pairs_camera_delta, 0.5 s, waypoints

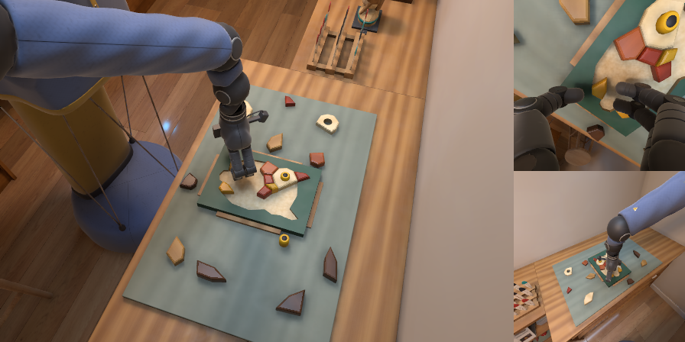R -54 -27 1030, -1 56 83, 34 78 -53, 47, tips 0 -35 159, 15 34 160, -15 34 160. Base. Camera 893, 0 -56 -83

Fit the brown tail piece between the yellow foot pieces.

position x=-111 y=+28 z=-21 rotation rx=+0.2 ry=+16.6 rz=+24.6 grip=-1 thumb thumb_x=+0 thumb_y=+0 thumb_z=+0 index index_x=+0 index_y=+1 index_z=+0 middle middle_x=+0 middle_y=+0 middle_z=+0 | base forward=+0 left=+0 turn_left=+0.0
